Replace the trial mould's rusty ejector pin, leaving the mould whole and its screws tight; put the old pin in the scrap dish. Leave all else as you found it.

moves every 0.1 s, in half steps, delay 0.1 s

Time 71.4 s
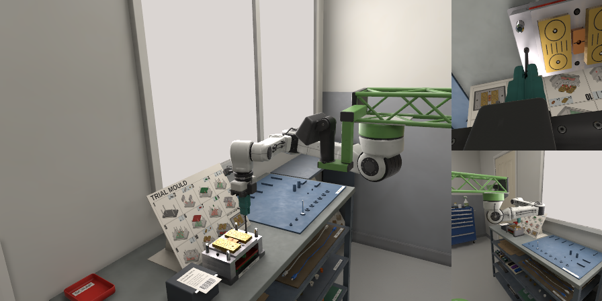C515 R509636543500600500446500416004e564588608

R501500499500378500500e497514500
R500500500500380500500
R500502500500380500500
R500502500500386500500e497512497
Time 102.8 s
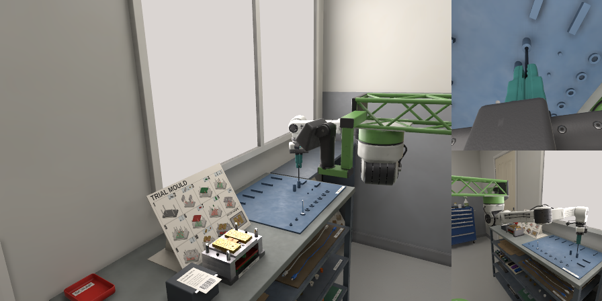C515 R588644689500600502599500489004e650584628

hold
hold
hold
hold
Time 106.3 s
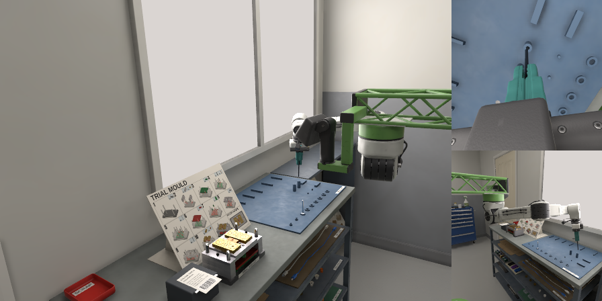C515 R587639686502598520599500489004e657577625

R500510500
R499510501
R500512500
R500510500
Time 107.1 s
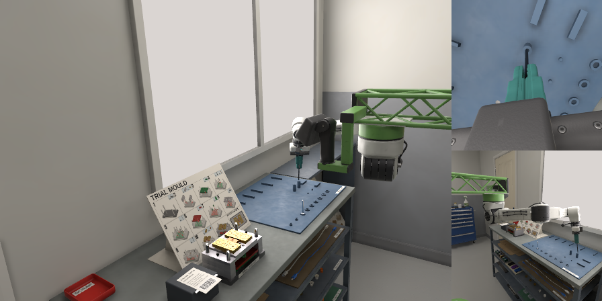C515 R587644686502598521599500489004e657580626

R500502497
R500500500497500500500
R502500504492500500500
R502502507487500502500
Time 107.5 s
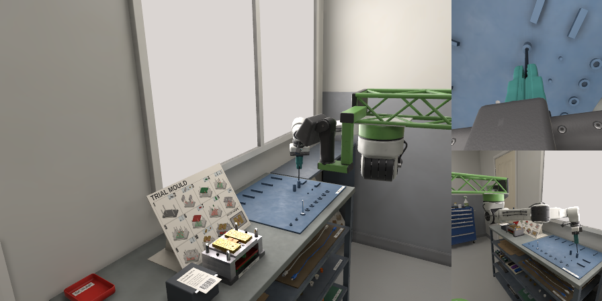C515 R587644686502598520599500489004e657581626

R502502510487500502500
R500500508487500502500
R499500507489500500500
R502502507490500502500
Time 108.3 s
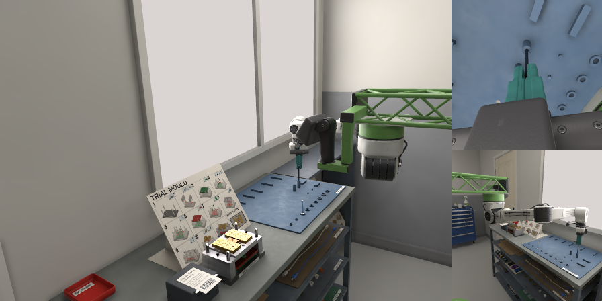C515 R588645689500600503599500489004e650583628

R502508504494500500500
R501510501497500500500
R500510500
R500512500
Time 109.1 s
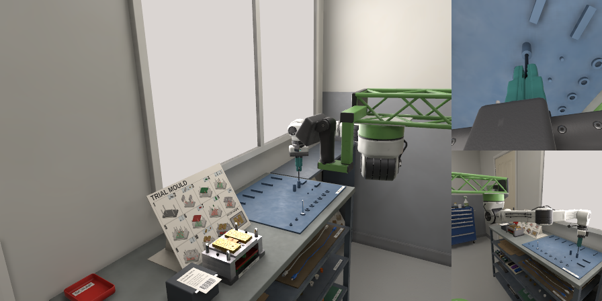C515 R588650690500600499599500489004e648586629

R500512500
R500512500
R500508500
hold
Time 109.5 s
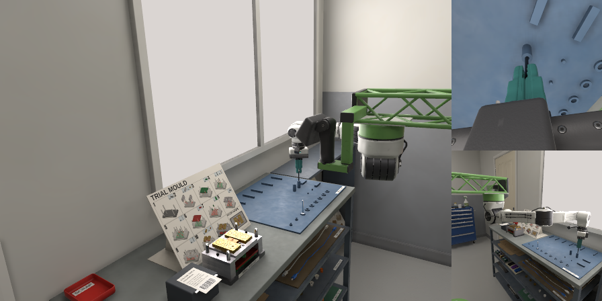C515 R588652690500600498599500489004e648588629

hold
R500498500500500500516
hold
hold
hold
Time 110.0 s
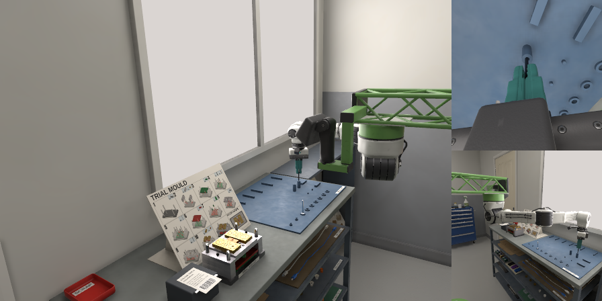C515 R588653691500600498599500489005e648588630

hold
hold
hold
hold
R495474490500500500540
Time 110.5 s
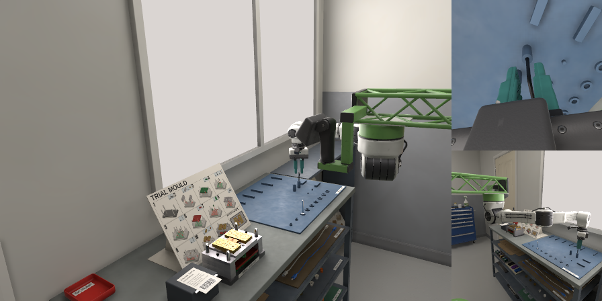C515 R588653691500600498599500489020e648588630

R488452475500496500540e508466494
R469454443501476501540e514464494
R452474411500452500540e518478492
R442488393500444500540e513488495
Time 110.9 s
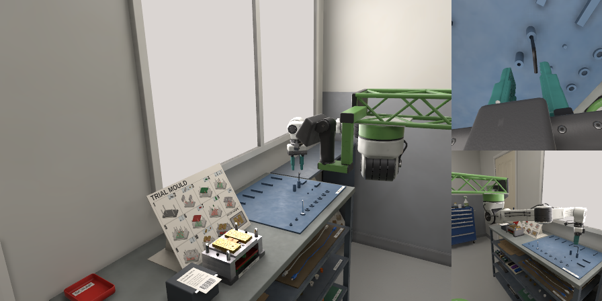C515 R583645682499600499600501501038e650583628

R439496390499446501540e506490497
R439498390499446501540
R439500390499446501533
R439500390500448500500e478502506
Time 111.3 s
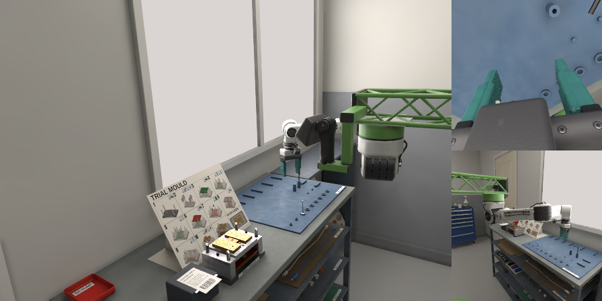C515 R571644659500600499592501540074e651580628

R439500390500448500500e465496508
R438498389499448499500e459492508
R440500388497448500500e449500510
R439500390499448501500e444504510
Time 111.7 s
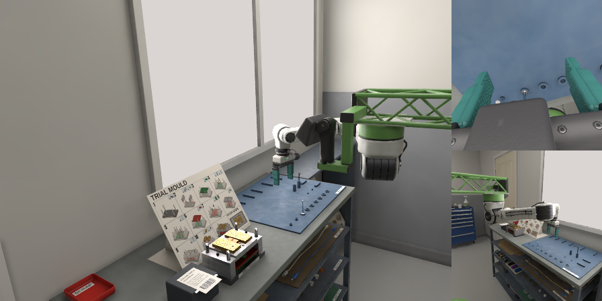C515 R558644636500600499570500571094e645580629

R440500391499448501500e437504509
R439498390500448500500e425500506
R439498390500448500500e417502504
R439498390499448501500e412502500
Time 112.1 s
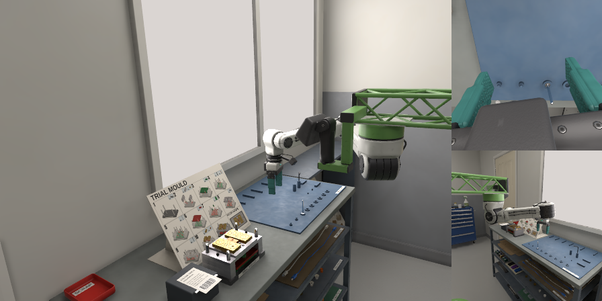C515 R545644612500600499538500593094e631580631

R440500391499448501500e406502494
R442500390500448500500e401500489
R440498391500448500500e396500482
R439498390499448501500e396504476
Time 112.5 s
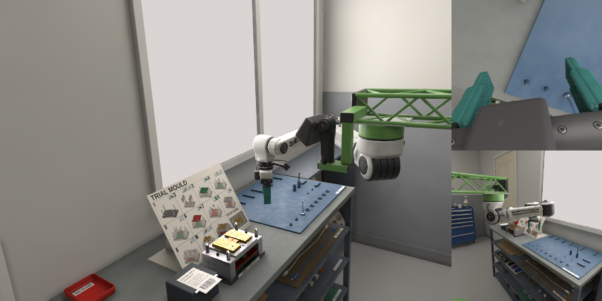C515 R532644589501600500500500600094e611580630

R439498390499448501500e393506468
R439498390500448500500e394504460
R440500391500448500500e393506451
R440500391499448501500e397506443
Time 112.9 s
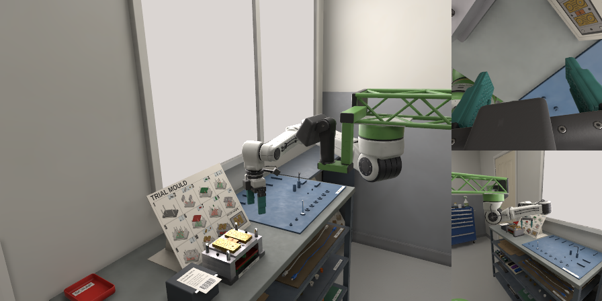C515 R520644566501600500462501593094e588581623

R440498391499448501500
R440500391500444503500
R443502397501444501500
R457510418500460500500e433508437
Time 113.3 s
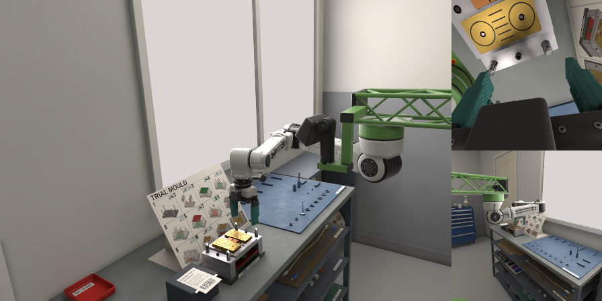C515 R507644543500600500429500570094e567583610

R470516444499480501500
R487512473
R497504492500498500500
R500500500500500500500
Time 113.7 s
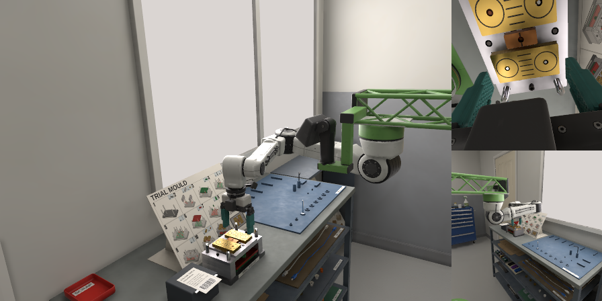C515 R502646533500600500420500560094e556585600

hold
R500502503
R499516501
R500530500501500501500
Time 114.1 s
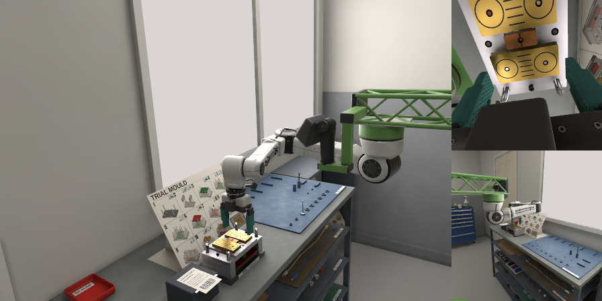C515 R501647533500600500420500560094e556585600

R501534499
R501526499
R500514500
hold
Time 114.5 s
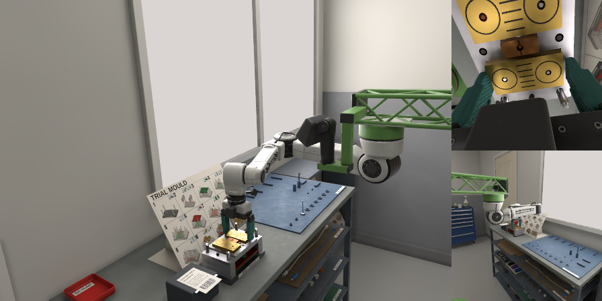C515 R501653533500600500420500560094e556589600

hold
R500500500500500500460
R500500500500500500460
R500500500500500500460
hold
R499498501500500500490
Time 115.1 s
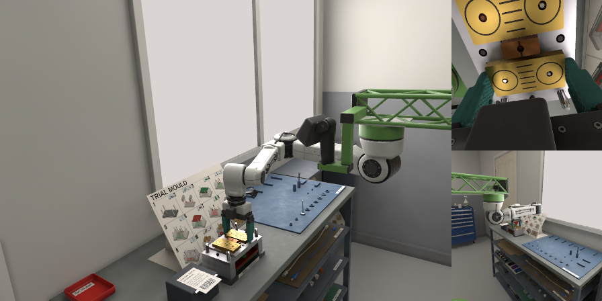C515 R502653533500600500420500560090e556589600

R499498501500500500490
R499498501500500500490
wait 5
R499480501
R502460504
R507444515e513460510
R521444533
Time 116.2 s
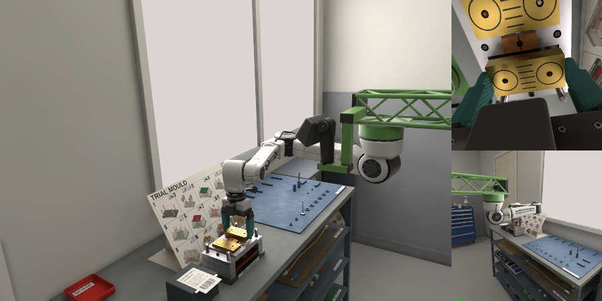C515 R502649533500600500420500560090e556588600

R541460567
R558474593
R567486607e595494577
R567490607e600496569
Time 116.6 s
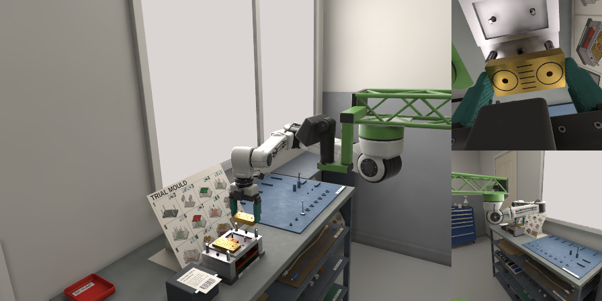C515 R511642549500600500420500560090e567583610

R567494607e608494564
R568496609e609500554
R568496609e613502546
R567496607e613504538
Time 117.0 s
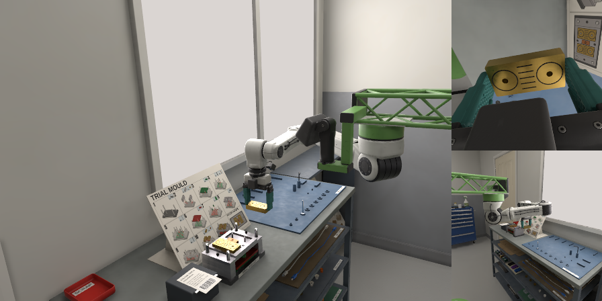C515 R525642572500600500420500559090e590582624

R567496607e613506530
R568496609e617504522
R568502609e611508514
R564514602e601514507
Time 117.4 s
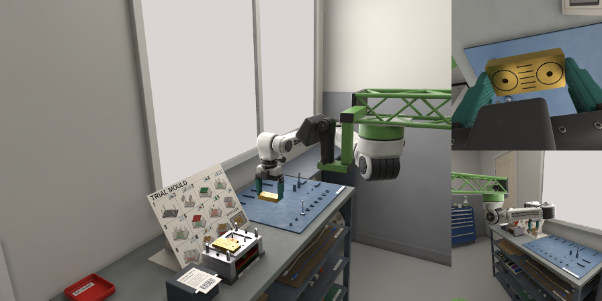C515 R539642595500600500420500559090e615584631

R552548582501500499500e576532504
R537580557e548554502
R518596528e523558502
R504592507
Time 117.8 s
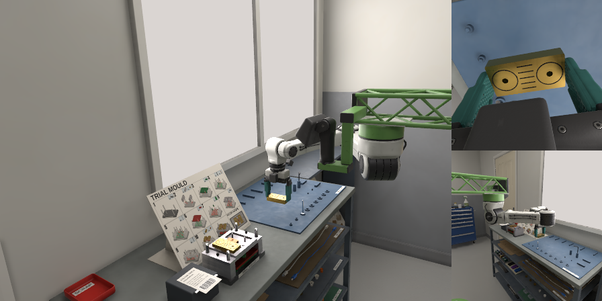C515 R549655610500600500420500559090e632591632

R499568499
R497542497
R499524499
R500518497
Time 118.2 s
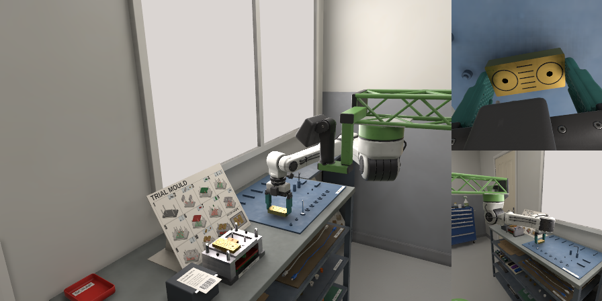C515 R549669611500600500420500559090e632601632

R501508499
hold
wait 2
R499500499500500500510
hold
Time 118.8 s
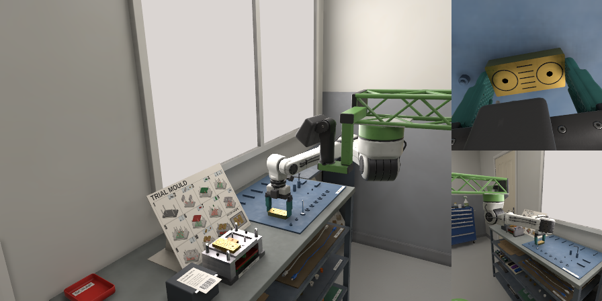C515 R549671611500600500420500559090e632603632

hold
hold
hold
hold
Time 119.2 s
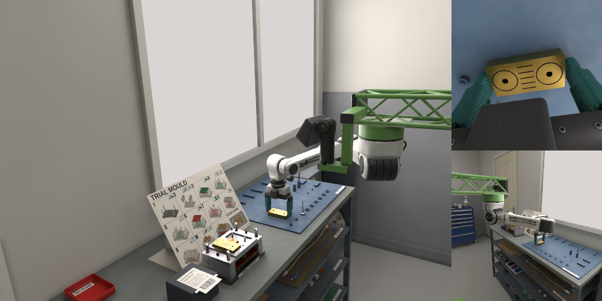C515 R549671611500600500420500559094e632603632

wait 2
R500470500
R500436500e503454503
R503404500
R497392494
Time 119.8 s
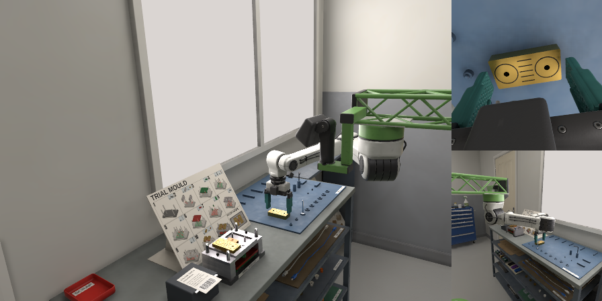C515 R549664611500600500420500559094e632599632

R478408462
R456436428e435454499
R441468405
R434488398
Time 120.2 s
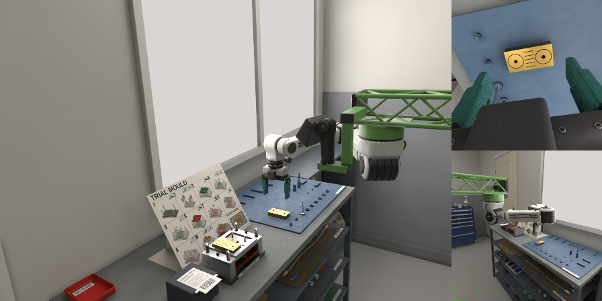C515 R545646603500600500420500559094e626587632

R432500394
R432500394e389494478
R433500393e387490468
R433500393e387494459
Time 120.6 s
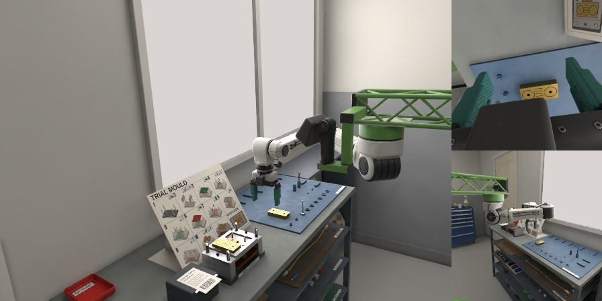C515 R531645581501600500420500559094e602585629

R433500393e391498452
R432498394e395498445
R432498394e398500436
R432498394e402502429
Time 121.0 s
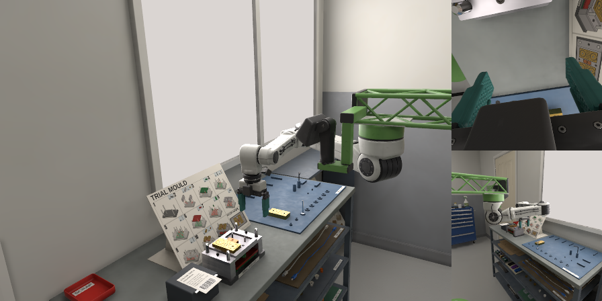C515 R516645559501600501420500559094e578584618

R433500393e409506425
R433500393e413502415
R434502396e421502412
R437504401e433506414
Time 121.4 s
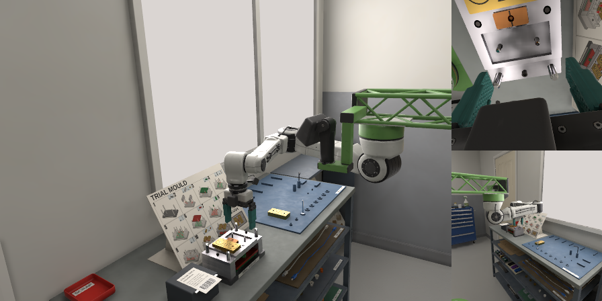C515 R502645536501600501420501560094e558584601

R453510422e450512431
R467516447e468510450
R482512475e485508475
hold
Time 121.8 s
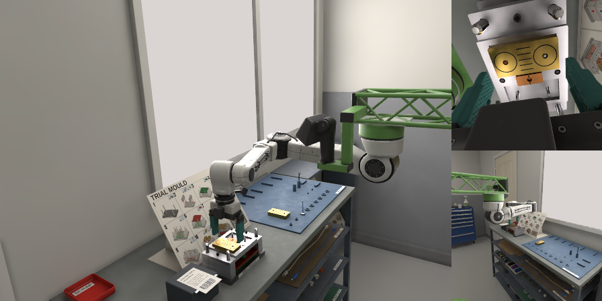C515 R492647520501600501420500559094e546586586

hold
hold
R500514500
R500528500
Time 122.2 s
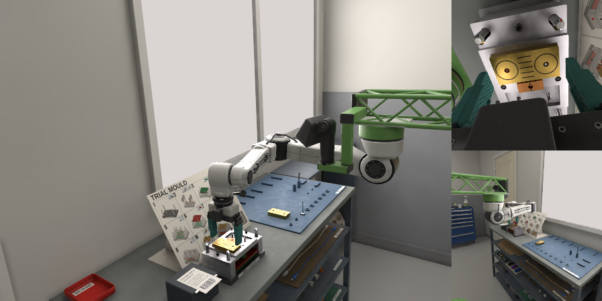C515 R491647518501600500420500559094e545586584

R501530499
R503522500
R501512501
hold
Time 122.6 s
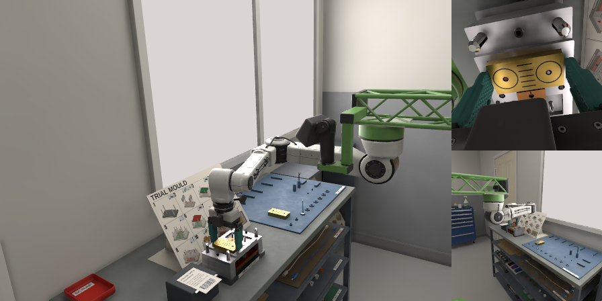C515 R491653518501600500420500559094e545590585

hold
hold
R500500500499500501460
R501500499499500501460
R501500499500500500460
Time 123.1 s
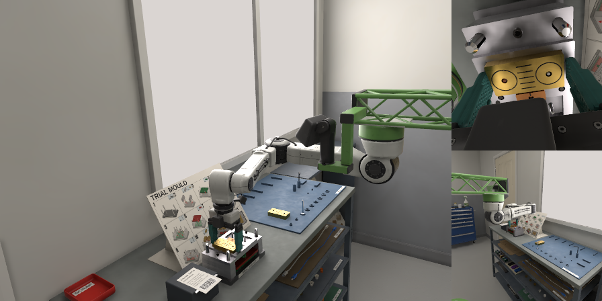C515 R491653519500600500420500559094e545590585

R500498500
R500498500500500500490
R500498500500500500490
R500498500500500500490
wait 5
R500480500
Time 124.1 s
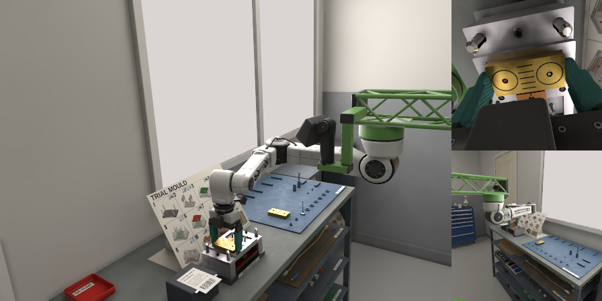C515 R491654518500600500420500559090e545590585

R502460504
R509444517e510462512
R524442536
R543456568
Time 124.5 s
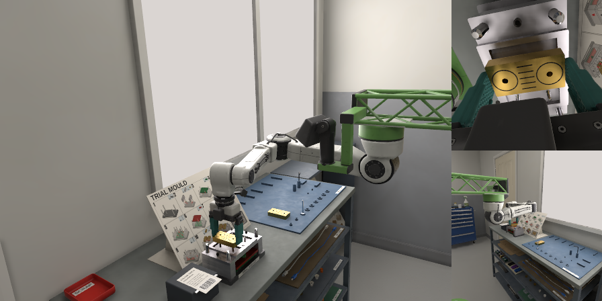C515 R492646521500600500420500559090e546587586

R559476595
R567490610e582494597
R569494610e589490590
R571494611e594496584
